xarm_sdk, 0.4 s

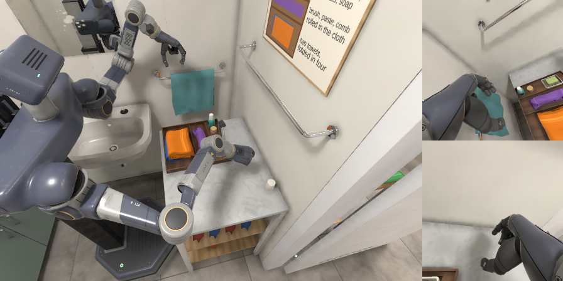R 670 -35 123, 22 34 -91, 94 -34 10, 36, tips 15 11 124, 15 82 125, 6 43 74, -10 40 66, -21 39 60. L 437 353 411, 2 -9 -100, -98 -18 0, 56, tips 15 -11 125, 24 -82 125, 7 -82 125, -10 -41 66, -21 -39 59. Base. Camera 404 -550 850, 15 66 -74, 97 -23 -1
right.set_servo_cartesian([669.8, -35.2, 122.7, 174.0, -23.2, 72.5])
right.set_gripper_position(322)
right.move_thumb(14.8, 11.3, 124.2)
right.move_index(14.7, 82.0, 125.1)
right.move_middle(6.5, 43.3, 73.7)
right.move_ring(-10.1, 40.3, 66.1)
right.move_little(-21.2, 38.9, 59.9)
left.set_servo_cartesian([437.4, 352.6, 411.3, 179.9, -5.3, -79.8])
left.set_gripper_position(496)
left.move_thumb(15.1, -11.2, 124.7)
left.move_index(23.6, -82.2, 125.3)
left.move_middle(6.5, -82.2, 125.2)
left.move_ring(-10.0, -40.5, 66.4)
left.move_little(-21.2, -39.0, 59.5)
base.move(0.0, 0.0, 0.0)

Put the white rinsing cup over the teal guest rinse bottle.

right.set_servo_cartesian([705.7, -95.4, 116.0, 170.3, -26.2, 63.2])
right.set_gripper_position(325)
right.move_thumb(14.6, 11.2, 124.2)
right.move_index(14.7, 82.7, 125.0)
right.move_middle(6.5, 43.9, 73.5)
right.move_ring(-10.2, 40.4, 65.7)
right.move_little(-20.9, 38.8, 60.0)
left.set_servo_cartesian([437.4, 352.4, 411.3, 179.9, -5.3, -79.8])
left.move_thumb(15.1, -11.0, 124.7)
left.move_index(23.7, -82.8, 125.4)
left.move_middle(6.5, -81.9, 125.3)
left.move_ring(-10.0, -40.7, 66.1)
left.move_little(-21.4, -39.5, 59.1)
base.move(0.1, 0.0, 0.0)
